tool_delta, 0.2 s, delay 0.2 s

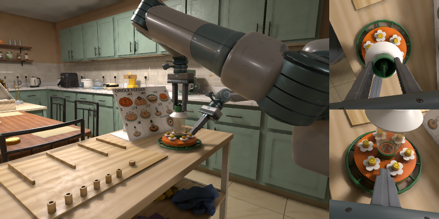R 141 286 972, -66 70 -27, -38 0 93, 0. L 72 153 944, 0 100 0, -69 0 72, 46. Base. Camera 1154, 0 17 99, 100 0 0

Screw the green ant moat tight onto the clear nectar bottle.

R496500504500499500500 L500500501500500589496 B500500500
